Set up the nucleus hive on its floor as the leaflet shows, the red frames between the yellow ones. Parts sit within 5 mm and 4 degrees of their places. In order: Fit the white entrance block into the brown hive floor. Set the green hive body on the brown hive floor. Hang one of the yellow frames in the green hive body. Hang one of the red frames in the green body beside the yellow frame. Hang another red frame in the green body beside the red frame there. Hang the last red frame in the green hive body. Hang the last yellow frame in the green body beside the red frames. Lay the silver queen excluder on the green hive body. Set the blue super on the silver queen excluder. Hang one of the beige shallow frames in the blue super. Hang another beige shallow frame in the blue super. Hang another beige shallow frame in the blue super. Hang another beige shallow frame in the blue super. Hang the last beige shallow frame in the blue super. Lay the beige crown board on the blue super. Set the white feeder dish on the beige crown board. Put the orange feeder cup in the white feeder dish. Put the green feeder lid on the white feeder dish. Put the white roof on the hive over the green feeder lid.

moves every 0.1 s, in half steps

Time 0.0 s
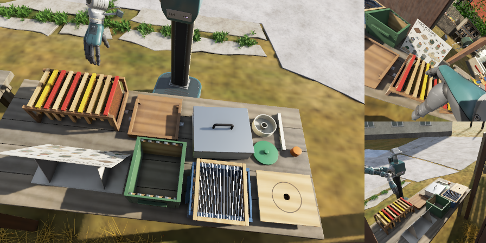C560 R416689444501600500475500403096t515488623i521606624m504606625r487607622l472604602e385623541

R503498500
B500503503
B501510511
R504500502 B502520522
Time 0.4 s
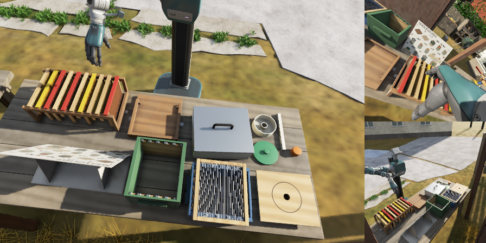C560 R419689442502600500477500403096t515488623i521606624m504606625r487607622l472604602e387623540

B503531534
B504541545
B504550554
B504557562
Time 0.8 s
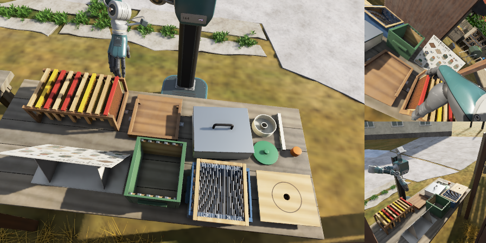C560 R449689426501600500490500400096t515488623i521606624m504606625r487607622l472604602e402623520

B503563569
B503567574
B503571578
B503572580
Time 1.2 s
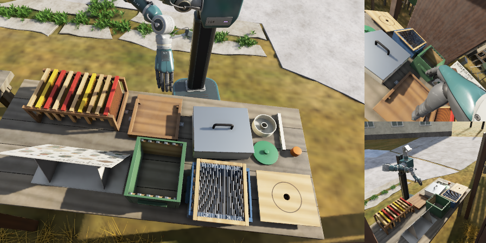C560 R494689411501600501509500400096t515488623i521606624m504606625r487607622l472604602e433623492

B503573580
B503571579
B503569575
B503564571
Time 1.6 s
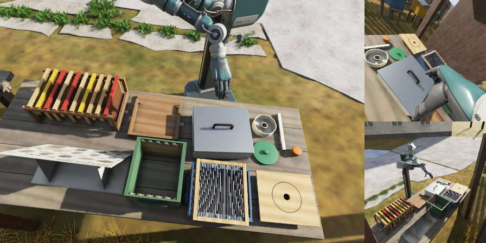C560 R558689404501600501533501406096t515488623i521606624m504606625r487607622l472604602e473623470

B503558564
B503550556
B503542547
B503534537
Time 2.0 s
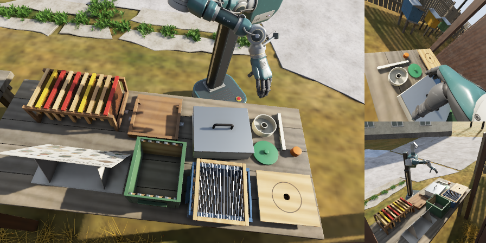C560 R593689407501600501546500411096t515488623i521606624m504606625r487607622l472604602e505624460

B503524527
B502513515
hold
hold
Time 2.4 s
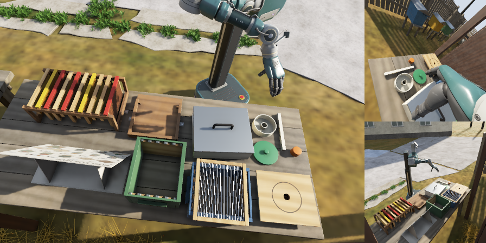C560 R607689409501600501551500414096t515488623i521606624m504606625r487607622l472604602e516624457

hold
hold
hold
hold
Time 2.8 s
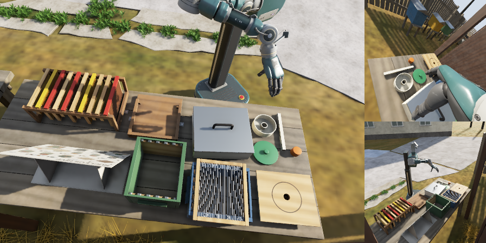C560 R606689409501600501550500414096t515488623i521606624m504606625r487607622l472604602e516623457

hold
hold
hold
Re496518495
Re488536492
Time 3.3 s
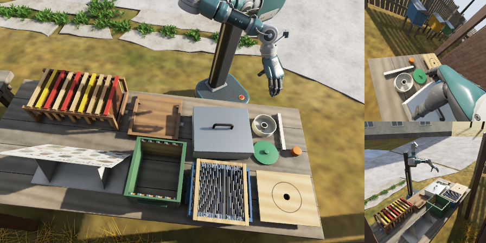C560 R606689409501600501550500414096t515488623i521606624m504606625r487607622l472604602e516624457

Re487544490
R489506493499500498500t500506501i500494501m500494500r500494500l500496502
R473518481499500496500t500511501i500489501m500488500r500488500l500491504e468576506
R460534468501500494500t500511501i500488501m500488500r500488500e459606511
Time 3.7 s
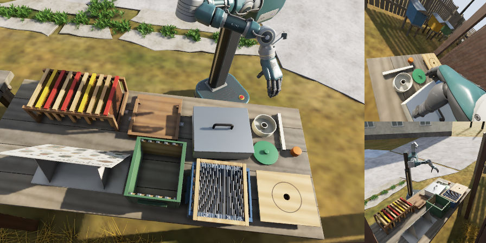C560 R604690407502600500550499414091t515494624i521599625m504601625r488601622l472600604e512634456

R456552463501498492500t500512500i500488500m500488500r500488500e460636515
R458562462501496492500t500512500i500489500m500488500r500488500l501495503
R483582470502486490500t500512500i500489500m500488500r500488500l501490503e490646513
R510606478502476493500t500513500i500489500m500488500r500488500l501486503e507624505
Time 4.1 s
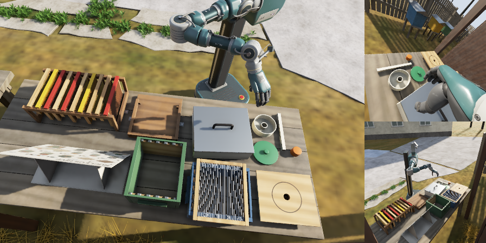C560 R596703400509600502554497416062t515508624i521585626m504585625r488585622l472592608e506663459

R545612488498468494500t500511500i500488500m500488500r500488500l500484501e529620491
R574606501496462495500t500510500i500490500m500490500r500493500l500488500e550632482
R594588513494456499500t500502500i500494500m500495500r500495500l500496500
R603578521491454502500t500502500i500497500m500497500r500497500l500497500
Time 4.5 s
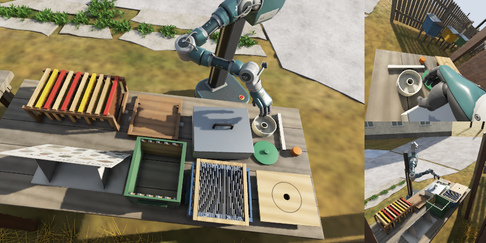C560 R609724399511599503574494433038t515520624i521572626m504573625r488575622l473576609e516688456

R608568527487452506500t500499500m500499500
R611560530482450507500t500505499i500496499m500498499
R609548531479448510500t500501500i500500499m500499500
R602540529476448512500t500503500i500499500m500499500
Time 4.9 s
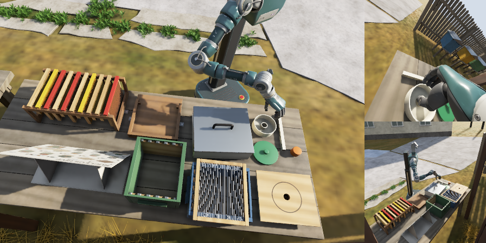C560 R631737403506600495593493463033t515522624i521569625m504571625r488572622l473574609e533704449

R594536528475448513500t501508499i500497500m500498500
R584532526472450513500t500501500i500501500m500501500
R562536518478462511500i500502500m500501500
R536542512487478506500
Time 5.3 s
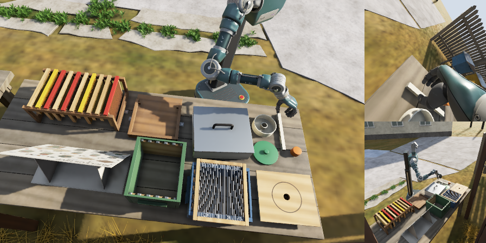C560 R648744407501598479600499497031t515524624i521570625m504571625r488572622l473574609e548709445

R515532506494490502500
R504514505
hold
hold
